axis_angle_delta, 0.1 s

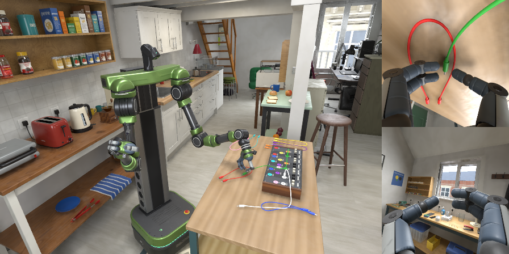R 502 -467 451, 69 -52 51, -68 -70 22, 21, tips 0 -19 129, 12 18 131, -12 18 131. L 617 264 26, 1 -13 -99, 97 -25 4, 21, tips 0 20 130, 12 -18 130, -12 -18 131. Base. Camera 1325 -802 877, -69 61 -39, 68 74 -5

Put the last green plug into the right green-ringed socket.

right position: 0.0 0.0 0.0; rotation: -0.31 0.95 0.01 0.1; gripper: 2.1; thumb: 0.0 -0.1 0.0; index: 0.0 0.0 0.0; middle: 0.0 0.0 0.0
left position: -0.1 -0.1 -0.7; gripper: 2.1; thumb: 0.0 0.0 0.0; index: 0.0 0.0 0.0; middle: 0.0 -0.1 0.0
base: 0.0 0.0 0.0
